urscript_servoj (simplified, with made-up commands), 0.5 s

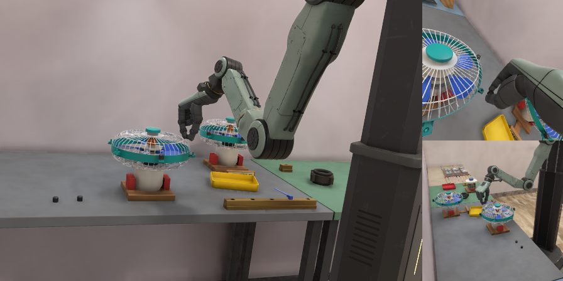R joints 28 18 104 14 -88 -20, 624 -209 183, 0 0 -100, 100 -7 0, 1, tips 21 42 149, 22 70 150, 8 54 75, -14 52 67. Torso joints 722. Base. Camera -369 885 466, 62 -76 -20, -75 -65 12
servoj([0.4835, 0.3219, 1.8114, 0.2457, -1.5286, -0.3486])
rq_move(253)
set_thumb([0.021, 0.042, 0.149])
set_index([0.022, 0.070, 0.150])
set_middle([0.008, 0.054, 0.075])
set_ring([-0.014, 0.052, 0.067])
set_torso([0.722])
set_base([0.000, 0.000, 0.0000])

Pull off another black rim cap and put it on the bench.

servoj([0.5713, 0.2435, 1.6141, 0.3214, -1.2757, -0.5141])
rq_move(255)
set_thumb([0.022, 0.049, 0.146])
set_index([0.022, 0.063, 0.148])
set_middle([0.008, 0.054, 0.076])
set_ring([-0.014, 0.051, 0.068])
set_base([0.000, 0.000, 0.0004])
